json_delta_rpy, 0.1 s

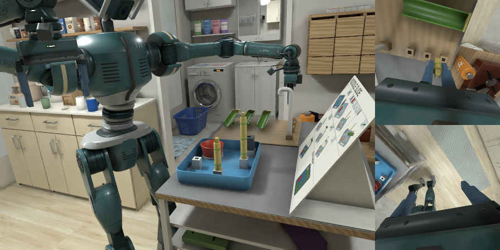R 369 -299 318, 0 0 -100, 0 -100 0, 110. L 388 630 118, 0 1 -100, -45 89 1, 19. Base. Camera 1027 -459 423, -75 59 -31, 64 77 -8

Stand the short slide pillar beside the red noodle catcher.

{"left": {"position": {"x": -2.3, "y": -24.3, "z": 1.5}, "grip": 0.00}}
